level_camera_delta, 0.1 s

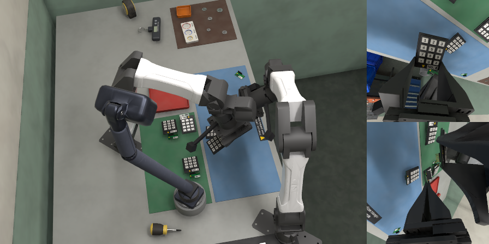R 65 1202 794, -80 60 1, -57 -77 -29, 1. L 24 1199 740, 24 95 21, -46 -8 89, 50. Camera 1316, -7 83 56, 100 8 0

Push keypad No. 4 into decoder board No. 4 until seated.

R472510490499490499499 L469496504513512491490
